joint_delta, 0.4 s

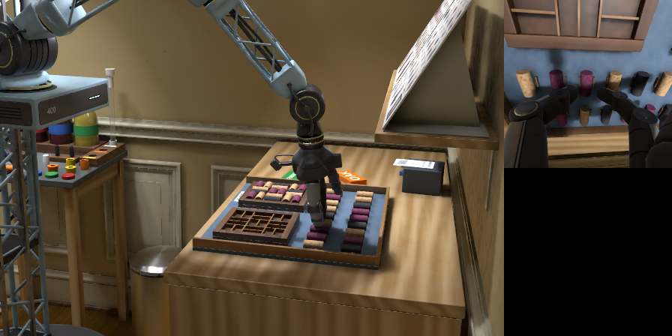R joints 14 58 21 87 -22 32 -80, 848 26 56, 13 9 -99, -9 99 8, 28, tips 0 -27 176, 30 125 157, 0 24 178, -30 125 157. Torso joints 602. Camera 1169 -1505 616, -30 92 -27, 95 31 1

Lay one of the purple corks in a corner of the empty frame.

R497513495499496487502499t500501500i500500500m500500500r500500500
